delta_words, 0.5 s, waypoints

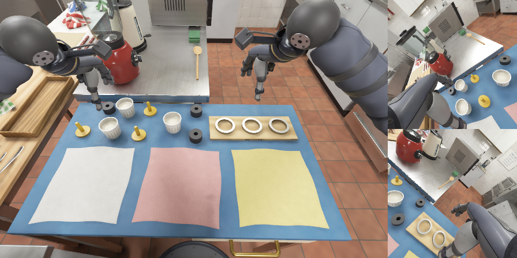R 161 324 415, 0 100 0, -12 0 99, 90, tips 15 -6 124, 24 100 125, 6 100 125, -10 40 66, -21 39 59. L -252 341 397, 0 100 0, 4 0 -100, 90, tips 15 6 124, 24 -100 125, 6 -99 125, -10 -40 66, -22 -39 60. Base. Head 0 52. Camera 1437, 0 79 62, 100 0 0

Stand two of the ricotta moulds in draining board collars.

R left 177 down 81 away 24 ccw 16 close 1t500500500i500500500m500500500r500500501l500500501 L left 47 down 93 away 22 ccw 6 close 1t500500500i500500500m500500500r500500501l500500500 E500499
